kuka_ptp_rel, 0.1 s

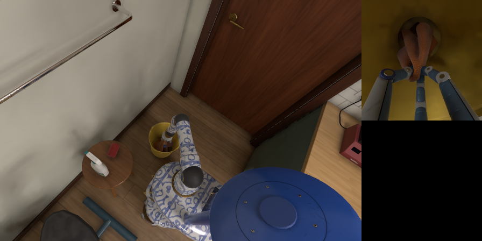R joints 48 91 2 82 12 -3 -52, 375 -326 209, 13 -12 -98, 98 -12 14, 4, tips 0 -19 145, 6 -1 147, -5 -1 147. Torso joints 257. Camera 154 325 1810, 12 -48 -87, -81 -56 20

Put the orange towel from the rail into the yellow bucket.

GRIP(0.0)
SET_thumb({thumb_x 0.0, thumb_y -19.0, thumb_z 6.0})
SET_index({index_x 24.0, index_y 13.0, index_z 13.0})
SET_middle({middle_x -24.0, middle_y 13.0, middle_z 13.0})
